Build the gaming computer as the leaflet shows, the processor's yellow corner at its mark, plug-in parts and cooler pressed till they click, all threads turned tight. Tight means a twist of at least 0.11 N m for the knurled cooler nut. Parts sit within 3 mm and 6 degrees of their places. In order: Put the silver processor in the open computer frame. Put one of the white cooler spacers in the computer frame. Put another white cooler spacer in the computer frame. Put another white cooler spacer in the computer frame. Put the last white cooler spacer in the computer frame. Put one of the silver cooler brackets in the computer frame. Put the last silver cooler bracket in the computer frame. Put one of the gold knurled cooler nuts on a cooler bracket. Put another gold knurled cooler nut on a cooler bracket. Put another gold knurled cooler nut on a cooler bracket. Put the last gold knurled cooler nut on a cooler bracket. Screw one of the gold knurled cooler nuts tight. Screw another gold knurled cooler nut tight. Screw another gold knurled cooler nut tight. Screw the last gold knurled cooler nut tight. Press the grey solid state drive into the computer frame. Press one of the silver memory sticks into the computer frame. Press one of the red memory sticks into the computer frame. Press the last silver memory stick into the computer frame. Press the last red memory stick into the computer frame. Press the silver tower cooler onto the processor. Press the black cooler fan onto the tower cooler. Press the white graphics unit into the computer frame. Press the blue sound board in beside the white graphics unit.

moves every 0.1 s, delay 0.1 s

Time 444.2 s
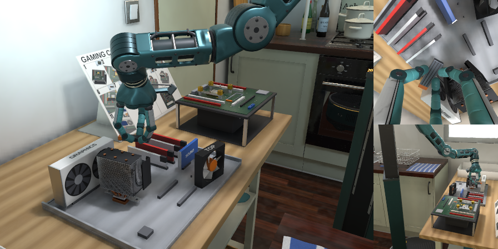C524 R466591439492600502484501401020t500474653i513507650m487508650e531523430

R531493530501530521500i497490497m501490497
R530494529499533522500i497490497m501490497
R527495527496534521500i497490497m501490497
R525496526493534520500i497490497m501490498
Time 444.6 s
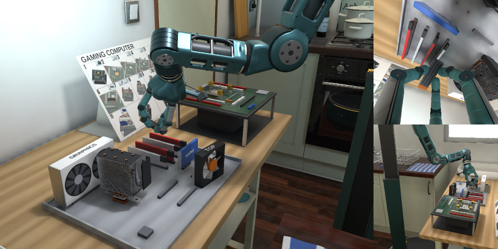C524 R478588451465593512445491417020t500474653i513507650m487507650e551536435

R523496524490533519500i497490497m501490498
R522496522488533518500i497490497m501490498
R521495521486533517500i497490496m501490497
R520495520484533516500i497490496m501490497
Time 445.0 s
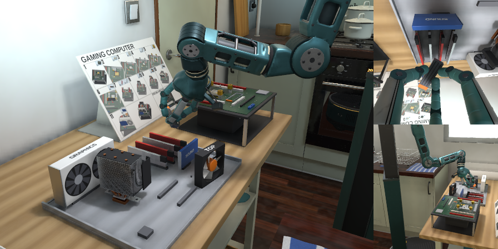C524 R487586461449583520420462455020t500474653i513507651m487508650e566540439

R519495518483532514500i497490496m501490497
R519494518482532514500i497490497m501490498
R518494517481532513500i497490497m501490498
R518494517479532512500i497490497m501490498
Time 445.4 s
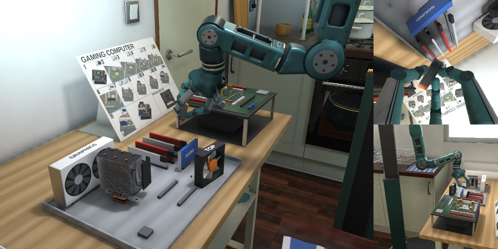C524 R495584469442577526421439506020t500474653i513507650m487508650e576542440

R517493516478532511500i497490497m501490497
R517492516478532510500i497490497m501490497
R517492516478532509500i497490496m501490497
R516493516478531508500i497490496m501490497
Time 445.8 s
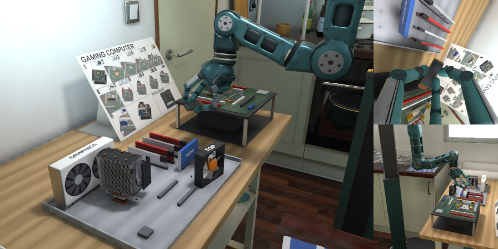C524 R503581476443577529447439558020t500474653i513507651m487507650e582542440

R516493516478532508500i497490496m501490497
R516493516478532507500i497490497m501490498
R517492516478532506500i497490497m501490498
R516492517479533505500i497490497m501490498
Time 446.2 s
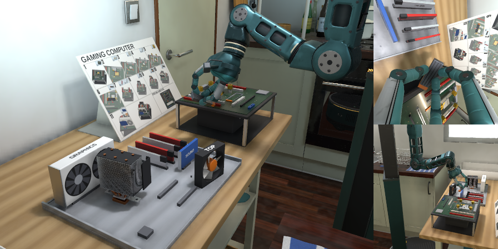C524 R510578482448580529488460591020t500474653i513507650m487508650e584542439

R516493517479533505500i497490497m501490497
R516494518479533504500i497490497m501490497
R517494519479534503500i497490496m501490497
R516494519480535503500i497490496m501490497
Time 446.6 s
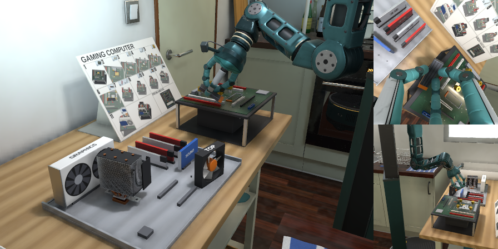C524 R517575489456586526536490593020t500474653i513507651m487508650e585542438

R517495519481535502500i497490497m501490498
R518495520482535501500i497490497m501490498
R518495521483536500500i497490497m501490498
R518496522484536500500i497490496m501490497
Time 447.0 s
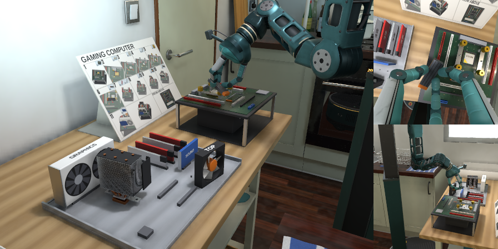C524 R524573498466592521577514563020t500474653i513507651m487508650e584542439

R519497523485536499500i497490496m501490497
R520496524485537498500i497490496m501490497
R521497526486538496500i497490497m501490498
R521500528487538495500i497490497m501490498
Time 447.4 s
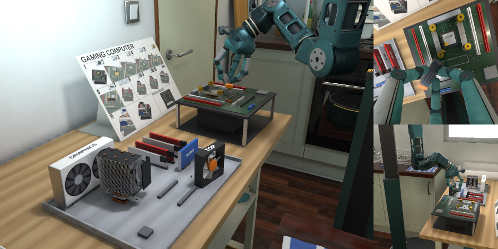C524 R533572507477596515597521511020t500474653i513507650m487508650e583542441

R521512528488537493500i497490497m501490498
R519524527489536491500i497490497m501490497
R512533518492529491500i497490497m501490497
R505534509495520493500i497490497m501490497
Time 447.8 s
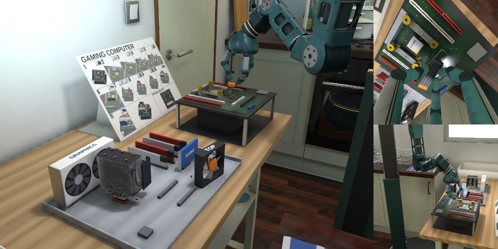C524 R542578518493600505590509458020t500474653i513507651m487507650e582542447

R501524502498510495500i497490496m501490497
R500510500i497490496m501490497
Ri497490497m501490498
Ri497490497m501490498
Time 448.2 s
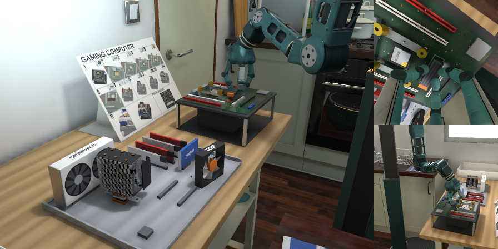C524 R542586520499600502584502446020t500474653i513507650m487508650e581542448

Ri497490497m501490498
R500505499499501501500i497490496m501490497
R500510499498501501500i497490496m501490497
R501509499i497490496m501490497
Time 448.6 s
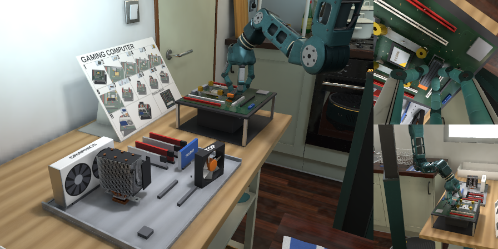C524 R543588519498600502584502445020t500474653i513507650m487507650e581542448

Ri497490497m501490498
Ri497490497m501490498
Ri497490497m501490498
Ri497490497m501490497
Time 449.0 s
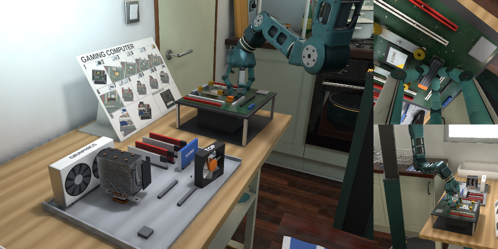C524 R543589519498600501584502445020t500474653i513507650m487508650e581542448

Ri497490497m501490497
Ri497490496m501490497
R499501500499500500500i497490496m501490497
R499502501i497490496m501490497
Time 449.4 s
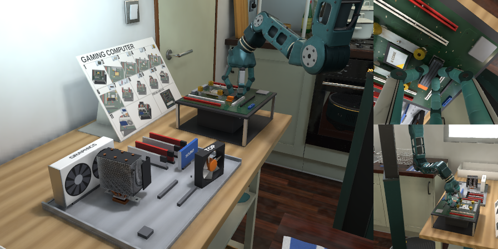C524 R543589519498600501584502445020t500474653i513507650m487508650e581542448

Rt500516494i488493493m511494494
R500502500
hold
hold
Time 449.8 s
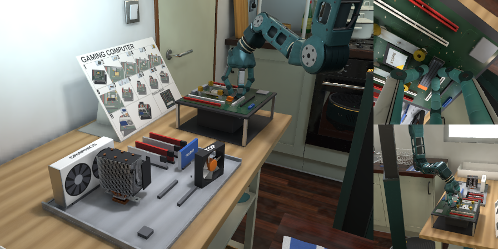C524 R543590520498600500584502445019t500474653i512507650m488507650e581542448

R499501500499500500500t500514495i491495495m508495496
R498501501t500506498i496498498m503498498
Rt500499500i501500500m499500500
R497499501t500499500
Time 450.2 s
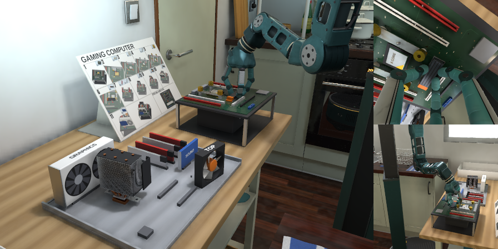C524 R543590520498600499584501445020t500473653i512507650m487507650e581541449

R497492501t500498500i501501500m499501500
R497486501t500498500i502501500m498501500
R498488501i502501500m498501500
Ri503502500m496502500
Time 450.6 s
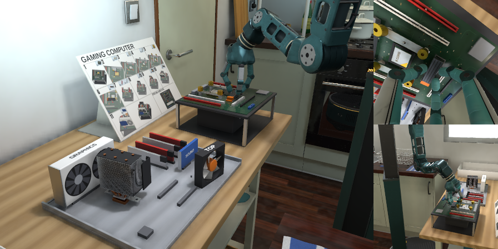C524 R542586520498600499584501445025t500470653i514508650m486508650e580541450

Rt500502499i506504501m494503501
Rt500503500i506504502m494503502
Rt500505499i501500502m499501502
R498500500t500506499i498499501
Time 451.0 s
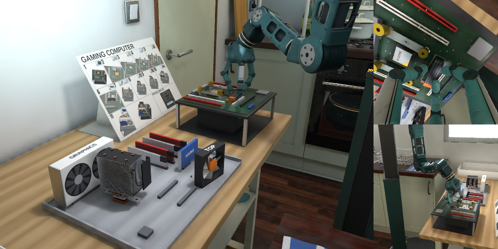C524 R542586520498600499584501445033t500472653i520512652m480512651e580541450

R497500500t500506500i496498501m503498501
R497500499t500505500i496497500m504498500
R497500499t500504500i495497500m504498500
R497500498t500505500i495497500m504497500
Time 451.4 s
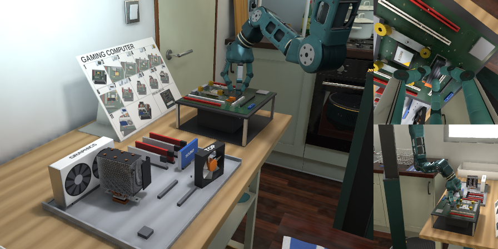C524 R541586520498600499584501445023t500479652i516509653m483510652e580541450

R497500499t500505500i495497500m504498500
R497500499t500505500i495497500m504497500
R496500499t500505500i495497500m505497500
R496500499t500505500i495497500
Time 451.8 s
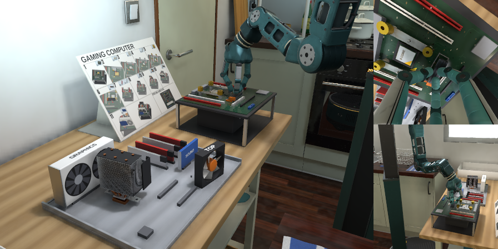C524 R540586519498600499584501445011t500485652i510506653m488507653e580541450

R497501499t500505500i495497499m505497500
R499503499t500505500i496497499m505497500
R500506499t500505500m505497500
Ri498499499m503498499
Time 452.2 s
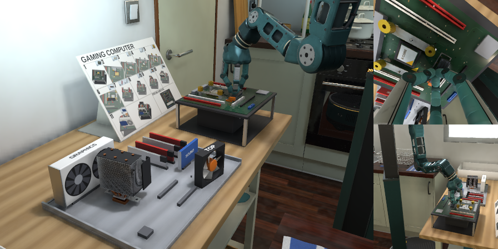C524 R538586519498600499584501445000t500491653i506504653m492505653e580541450

R501505499500500500500t500504498i493496497m506497497
Rt500505497m506496496
R503505499m506496497
R504504499
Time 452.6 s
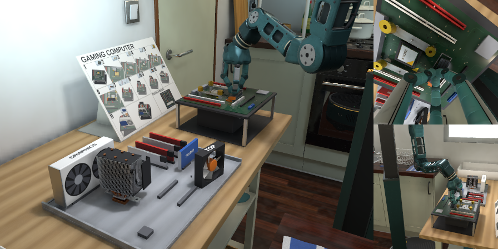C524 R538586519497600500584502445000t500492653i506503653m493504653e580541450

R504504498
R502504499t500504498
R501505499
R501506499i495497497m505497497
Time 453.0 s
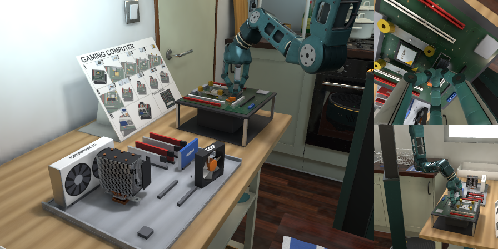C524 R539586519497600500584502445000t500492653i505503653m493504653e580541449

R501507499
Rt500504498
hold
Rt500503498
hold
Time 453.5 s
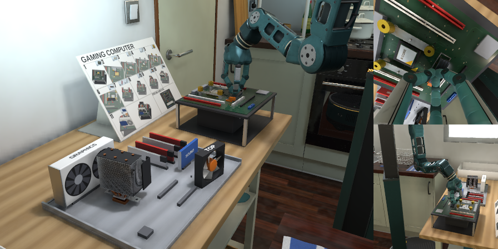C524 R539587519497600500584502445000t500492653i505503652m493504653e580541449

R501507499i496497498m504497498
R501509499
R501512499
R501514499t500503498m504498498
R502516498i496498498
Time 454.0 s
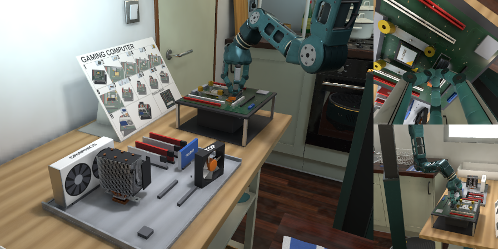C524 R539587519497600500584503445000t500491652i505503652m493504652e580541450

hold
hold
R502513498
R502511498t500502499
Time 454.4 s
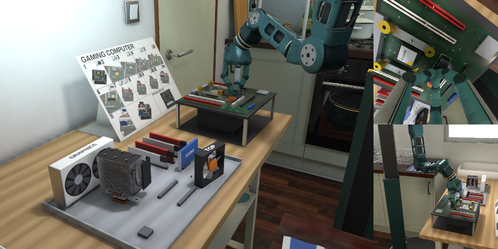C524 R539587519497600501584503445000t500491652i506503652m493504651e580541450

R502508498
R502506498m503498499
Ri497498498
hold
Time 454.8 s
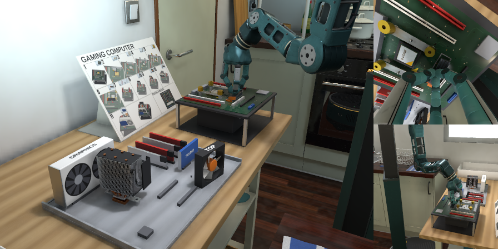C524 R539587519497600500584502445000t500491652i506503652m493504652e580541450

hold
hold
hold
R501500499
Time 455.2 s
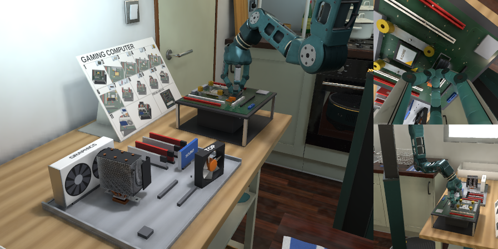C524 R539587519497600500584502445000t500491652i506503651m493504651e580541449

R501495499
R500494500
hold
Rt500501500i501500500m500500501
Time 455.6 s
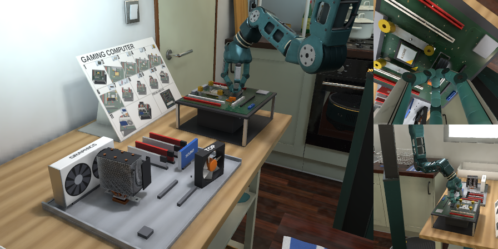C524 R539585519498600499584502445000t500491652i506504652m493504652e580541449

hold
Rt500494500i507504500m494504500
Rt500489500i511506500m489506499
Rt500485500i514508501m486508500
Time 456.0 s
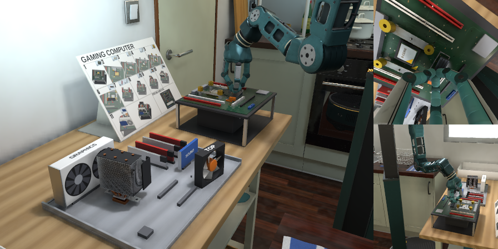C524 R539585519498600499584502445003t500490652i508505652m491505653e580541449

Rt500486500i513507501m487507500
Rt500492500
Ri504502500m497502500
hold
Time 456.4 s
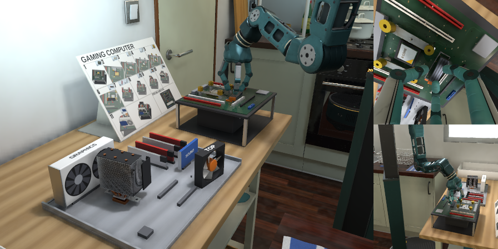C524 R539585519498600499584502445037t500473652i523513653m477513652e580541450

hold
Rt500504500i496498500m503498500
hold
Rt500504500i496498500m504498500
Rt500505500i495497500m504498500
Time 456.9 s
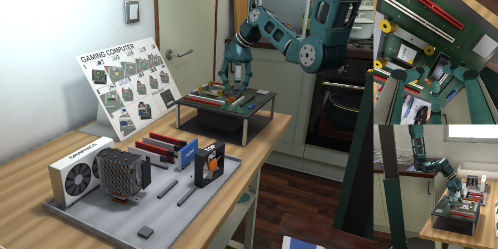C524 R539585519498600499584502445032t500476652i521512653m478512652e580541449

Ri495497500m504498500
Rt500505500i495497500m504498500
Rt500505500i495497500m504498500
Rt500505500i495497500m504498500
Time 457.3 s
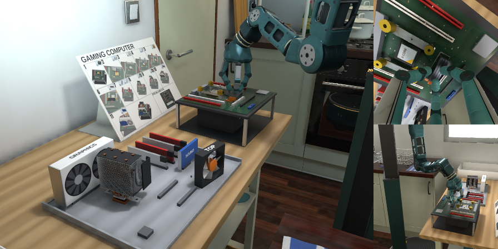C524 R539585519498600499584502445021t500482652i516509653m483510652e580541449

Rt500505500i495497500m504498500
Rt500505500i495497499m504498500
Rt500505500i495497499m504498500
Rt500505500i495497500m504497500
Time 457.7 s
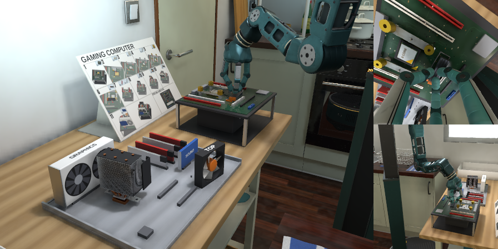C524 R539585519498600499584502445009t500488652i510506653m487507653e580541449

Rt500505500i496498500m504497500
Rt500505500i496498500m505497500
R499501500m505497500
Rm505497499
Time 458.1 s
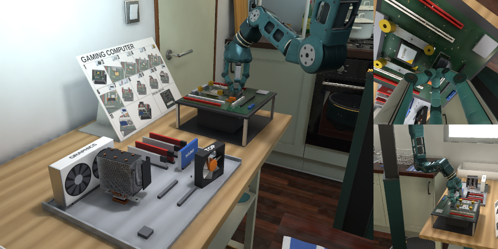C524 R539585519498600499584502445001t500492653i507504654m491505653e580541449

Rt500505497i493496496m505497497
Rt500506497i492496496m506497496
R499500500t500506497
hold
Rm505497497
hold
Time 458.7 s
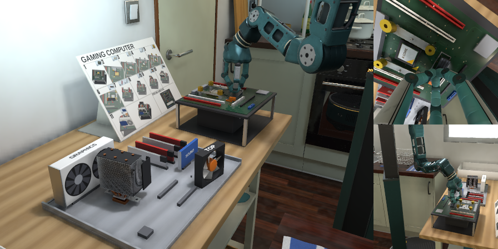C524 R539586519498600499584502445000t500493653i507504654m493504653e580541450

R499501500
Ri494496496
R499501500
R500502500t500505497
R500504500
